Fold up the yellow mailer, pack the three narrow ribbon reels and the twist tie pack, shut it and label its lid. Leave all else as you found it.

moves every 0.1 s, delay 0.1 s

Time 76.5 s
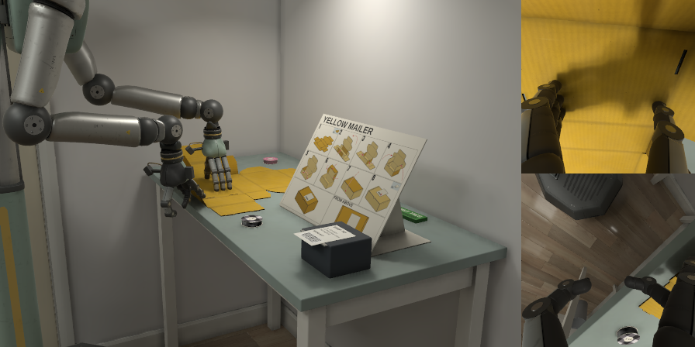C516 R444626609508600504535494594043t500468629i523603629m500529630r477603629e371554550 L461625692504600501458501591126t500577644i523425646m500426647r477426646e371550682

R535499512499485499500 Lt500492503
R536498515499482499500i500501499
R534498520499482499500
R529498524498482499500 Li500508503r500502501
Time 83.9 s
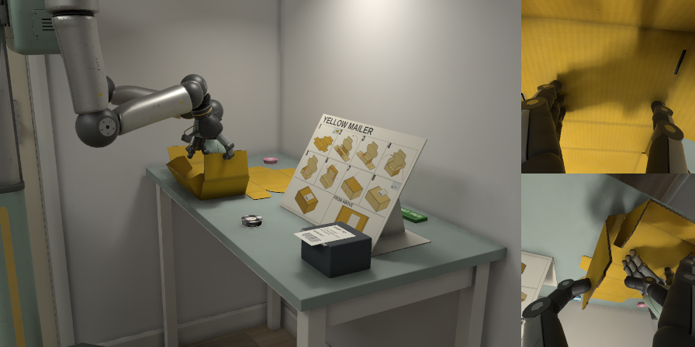C516 R465598654528593526420508560044t500468629i523601631m500529630r477603629e405558566 L461625692504600501457501590126t500576645i523427646m500426646r477426647e371550683

Lm500503501
Rt500501500
hold
hold
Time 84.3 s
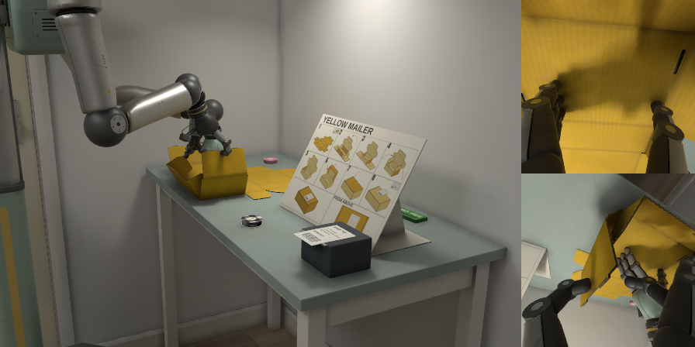C516 R464598656529592526419510557044t500468629i523601631m500529630r477603629e408557564 L461625692504600501457501590126t500575645i523426647m500427646r477426647e371550683

R500500501 Lm500502502
R508499498500503503500t500498501m500503501 Lt500489504
R523497493501510506500t500498502m500504502
R532497490501514509500t500497502 Lm500502501
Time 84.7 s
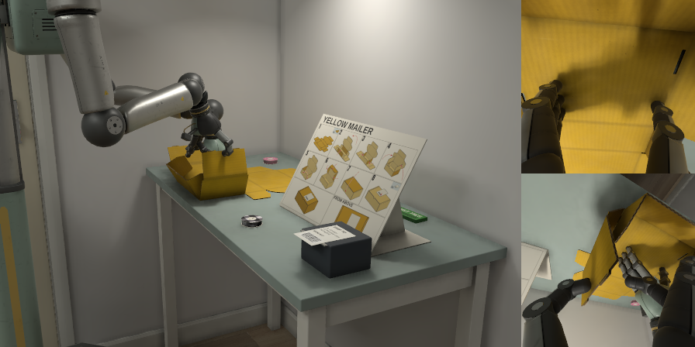C516 R466597655527593525420507560045t500468629i523601631m500531631r477603629e406558567 L461625692504600501457501590126t500575645i523426647m500427647r477426647e371550683

R535497488501516510500
R533498491500516510500t500498501 Lm500501501
R532500495499516510500 Li500512504
R531502501499516510500t500499500
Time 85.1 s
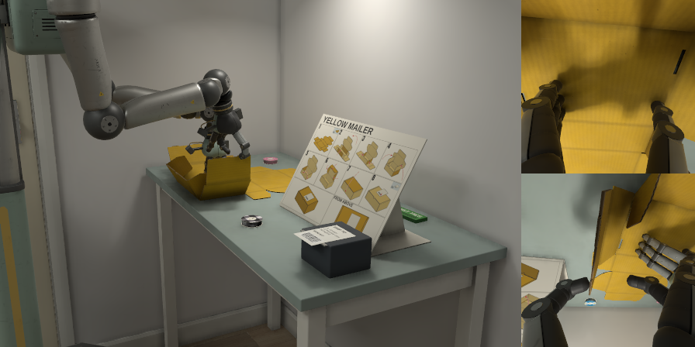C516 R482597650517596521439494579051t500465631i523601631m500533632r477603629e403557588 L461625692504600501457501590126t500575645i523426647m500426647r477426647e371550683

R529504508498516511500 Lt500490504m500501500
R526506512497515510500
R525507514497515510500t500501499
R522513513498513509500 Li500511504m500501500
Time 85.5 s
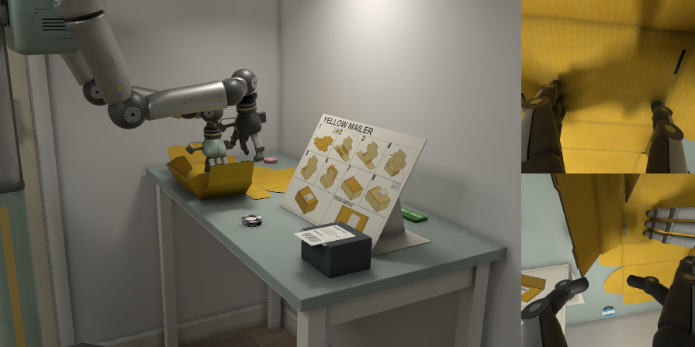C516 R492599653507599516457489590051t500464631i523601631m500533632r477603629e414553596 L461625692504600501457501590126t500575645i523426647m500426647r477426647e371550682

R517520511499510507500
R511529506499506504500 Lm500501500
R505536503500503501500
R501542500500501500500e508498494 Lt500490503r500503501
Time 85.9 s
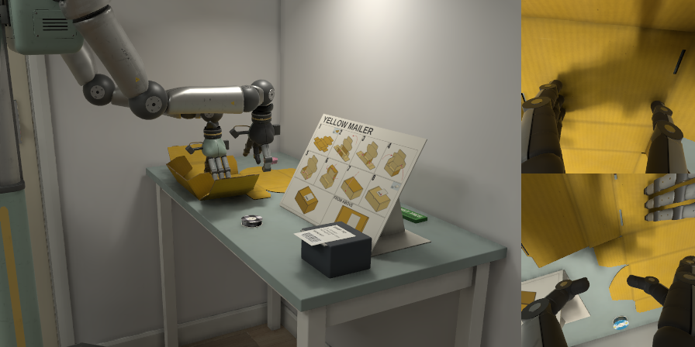C516 R499609657499599513471487595050t500465630i523601631m500533632r477603629e426547599 L461625692504600501457501590126t500575645i523426647m500426647r477426647e371550682

R500544500e509497496
R500537501t500503499i500502498m500497499
R499526500t500504500i500501499m500493498r500499501 Lt500491503
R500514500t500501499i500502498m500499499r500499500
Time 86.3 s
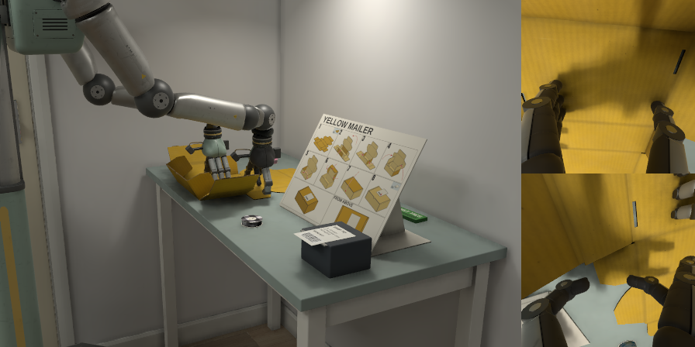C516 R499627657499599513471487595046t500467630i523600631m500531631r477603629e431546597 L461625692504600501457501590126t500575645i523426647m500426646r477426647e371550682

Rt500501499i500502498m500497498 Lt500491504
Rt500507497i500499500m500489495r500498502
R499500500t500499500i500503498m500501500r500503498 Lr500502501
Rt500500501m500503501r500503497 Li500510503m500500501
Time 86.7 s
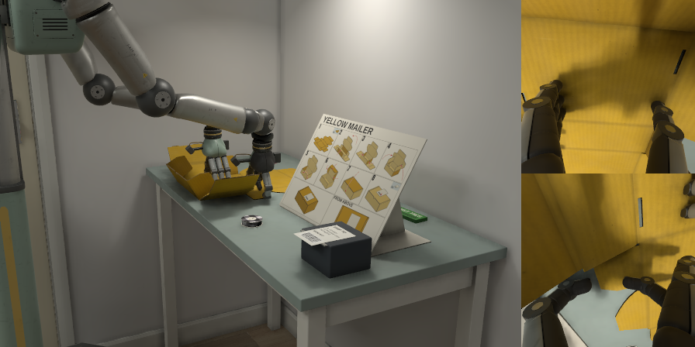C516 R499629657500599513471487595035t500471628i523598633m500524628r477599632e431545597 L461625692504600501457501590126t500575645i523427647m500426646r477426647e371550682

Rt500498501i500504496r500504497
Ri500504496
R500502501
R500505501 Lt500491503
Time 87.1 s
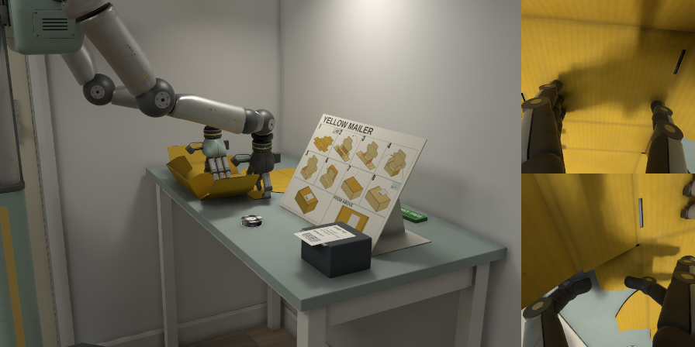C516 R499629657500599513471487595043t500469629i523599632m500529630r477602630e431545597 L461625692504600501457501590126t500575645i523427647m500426647r477426647e371550682

R500505501500501500500 Lm500500499
R500505501
hold
Li500510503
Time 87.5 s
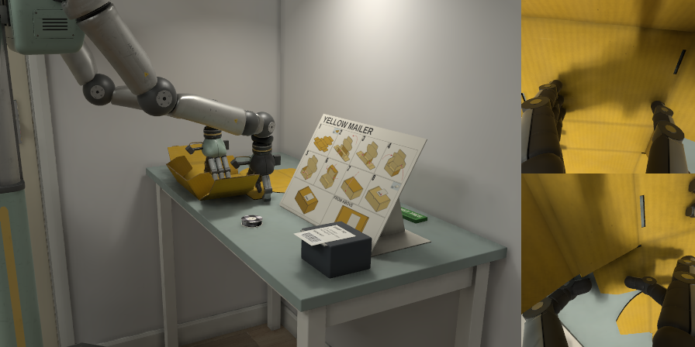C516 R499631657500599513472487595043t500469628i523599632m500529630r477603629e432545597 L461625692504600501457501590126t500575645i523426647m500426646r477426647e371550682

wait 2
R498501503t500499501
R497500505
R496500506 Li500509504
R497500506
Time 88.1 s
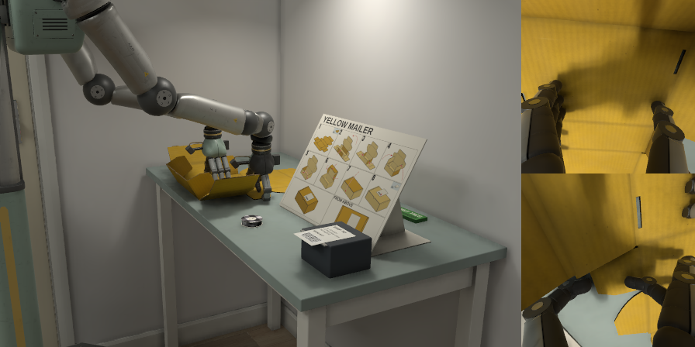C516 R498631658500599513472488595043t500468629i523599632m500529630r477603629e432545598 L461625692504600501457501590126t500576645i523426646m500426646r477426647e371550683

R497500506 Lm500501501
R497499506 Lt500492503r500502500
R497496505 Lm500501501
R498491504t500504499
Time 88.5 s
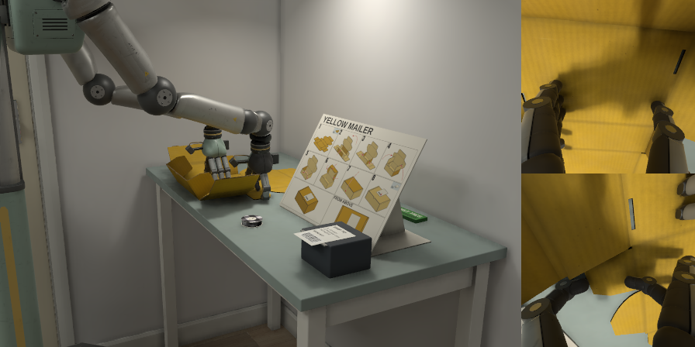C516 R497630660500599513472488595047t500465630i523599632m500529630r477603629e432544599 L461625692504600501457501590126t500575645i523426647m500426647r477426647e371550682

R497486505t500505499 Li500509503
R496484506t500506498 Lr500501501
R495484508t500507498
R494483511t500508497
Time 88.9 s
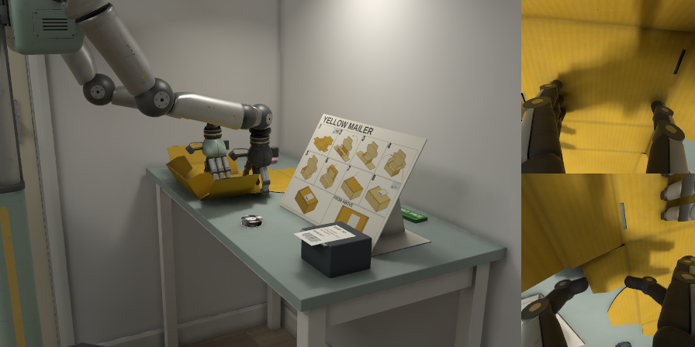C516 R497624661500599513472488595048t500464630i523599632m500529630r477603629e430545599 L461625692504600501457501590126t500576645i523426647m500426647r477426646e371550682

R493484514t500509497
R492486516t500509497
R491489518t500509498
R492492516 Li500508502r500501500
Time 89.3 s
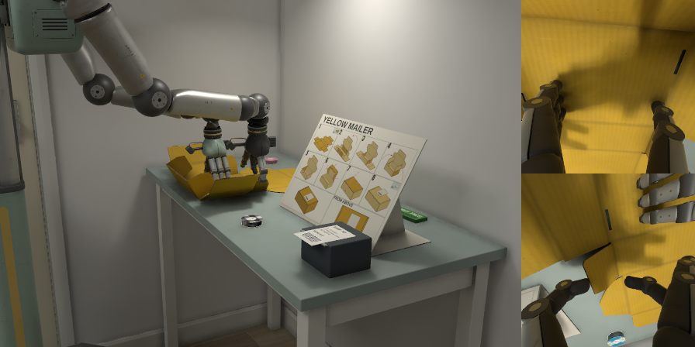C516 R495617666500599513472488595044t500468627i523599632m500529630r477603629e428545601 L461625692504600501457501590126t500576645i523427647m500426647r477427647e371550682

R499492506t500507500 Lt500492504r500500501
R508493493t500504501 Lr500500501
R512502484t500499502 Lr500501500
R510514482t500496502 Lt500492503i500508503r500500499
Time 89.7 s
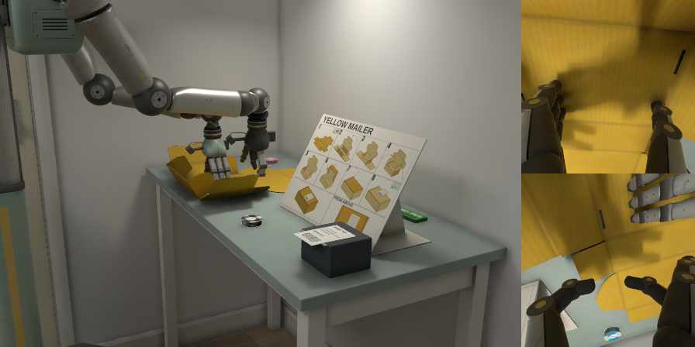C516 R496615665500599513472487595038t500474627i523599632m500530630r477603629e428545601 L461625692504600501457500590126t500575646i523426646m500426647r477426647e371550683

R508520482t500495501 Lm500501500
R508521484
R504525491
R500527501
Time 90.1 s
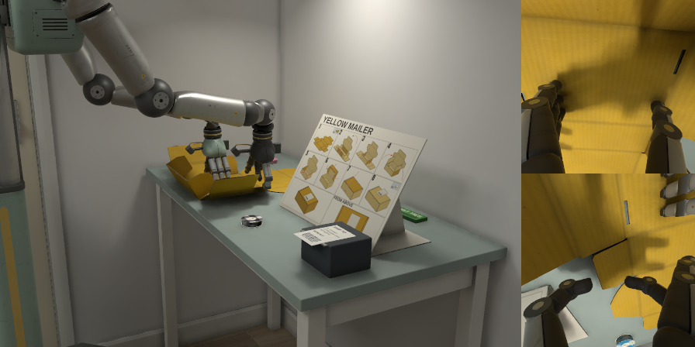C516 R499623658500599513472487595042t500470629i523599632m500530630r477603629e430546598 L461625692504600501457500590126t500575645i523426646m500426646r477426646e371550683

R494519514
R489504523 Lr500501501
R489490520 Lt500493503i500508504
R492481514 Lt500493502
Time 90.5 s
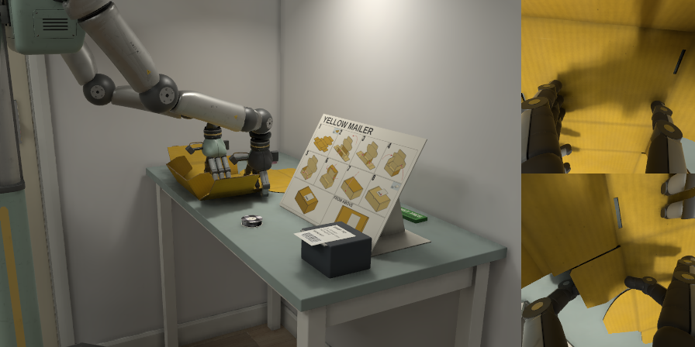C516 R496629665500599513472487595043t500469629i523599632m500530630r477603629e433543601 L461625692504600501457500590126t500575645i523426646m500426646r477426646e371550683

R494479513502501501500
R493481516503501502500
R492485519504502503500 Li500508503
R491488521506503504500
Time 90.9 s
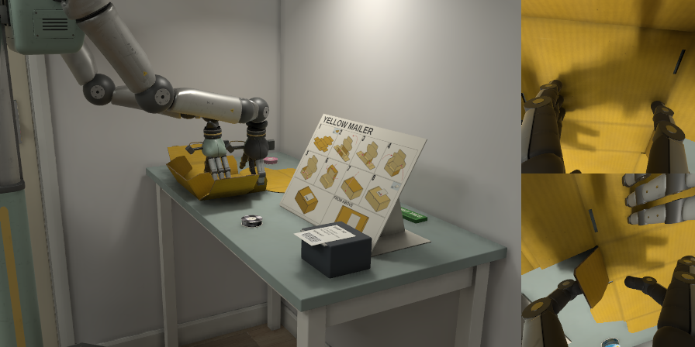C516 R493620671498599516473484595043t500468629i523599632m500530630r477603629e429544603 L461625692504600501457501590126t500575645i523426647m500426646r477426647e371550682

R491494522507503504500
R490499522507503504500 Lt500493503i500508502
R490504522507503504500t500500501 Lm500502501
R491508520506503504500
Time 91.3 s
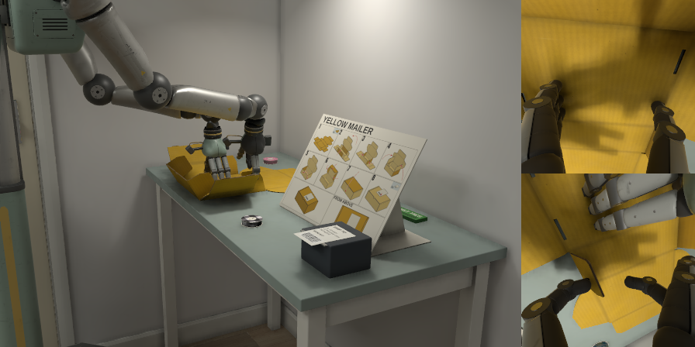C516 R489618681493596527479473594044t500468629i523600632m500530630r477603629e427543608 L461625692504600501457501590126t500576645i523426647m500426646r477426647e371550682

R492513517505502503500 Lt500493503
R494516514504501502500t500501500 Lr500501500
R496513508
R499505502500500500500
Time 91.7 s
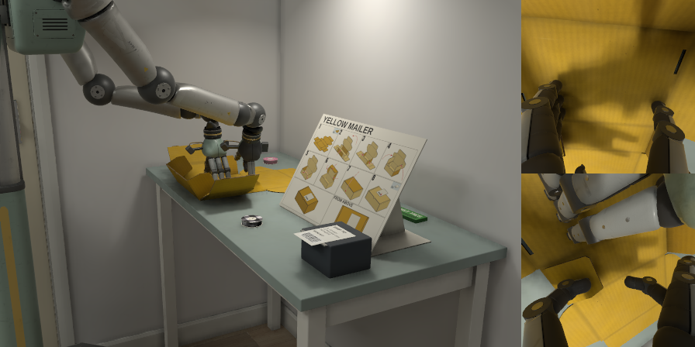C516 R486624688490594533483466592044t500468629i523600632m500530630r477603629e429539612 L461625692504600501457501590126t500576645i523426646m500426647r477426647e371550682

R504491490497499498500 Li500507503
R510479477494498496500
R516484464491496494500
R518493458489495493500e501510481
